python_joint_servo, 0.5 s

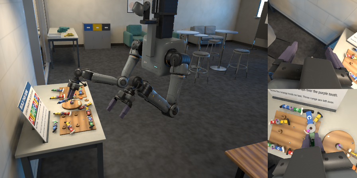R joints 29 -9 19 87 13 -87 -41, 651 -303 137, 47 14 -87, 20 -98 -5, 17. L joints 14 12 2 123 -12 -89 26, 573 313 288, 73 18 -65, 24 -97 0, 94. Torso joints 447. Base. Camera 1034 1157 854, -52 -75 -40, -83 55 4
right.servo_j([0.502, -0.149, 0.335, 1.515, 0.222, -1.512, -0.707])
right.gripper.move(0.017)
left.servo_j([0.247, 0.204, 0.031, 2.146, -0.209, -1.561, 0.458])
left.gripper.move(0.094)
torso.move(0.447)
base.move(0.000, 0.000, 0.000)

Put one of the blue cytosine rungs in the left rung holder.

right.servo_j([0.318, -0.064, -0.182, 1.518, 0.518, -1.268, -0.399])
right.gripper.move(0.000)
